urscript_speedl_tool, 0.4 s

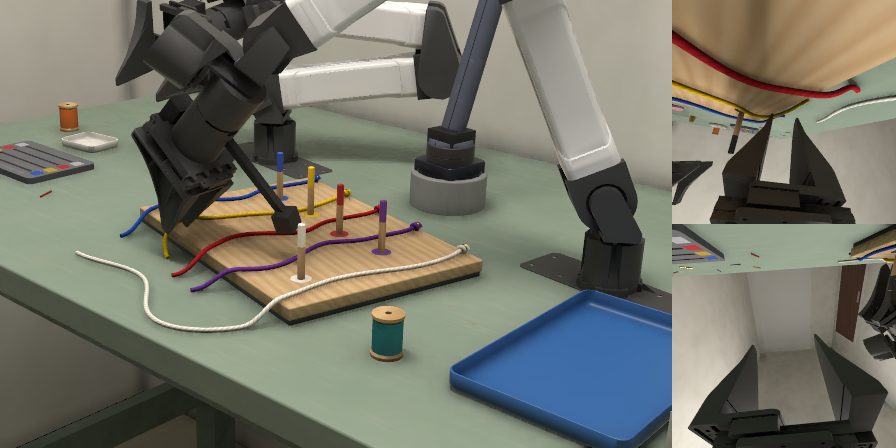R -254 302 1366, -61 16 -78, 80 13 -59, 75. L -168 395 1094, -54 75 38, -57 0 -82, 28. Camera 433, 1 34 94, 100 -2 0

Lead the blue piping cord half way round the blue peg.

speedl(in_tool([-0.009, 0.020, 0.013, -0.10, 0.09, 0.00]), a=5) # right
rq_move(79) # right
speedl(in_tool([-0.010, 0.002, -0.042, 0.00, 0.01, 0.00]), a=5) # left
rq_move(160) # left
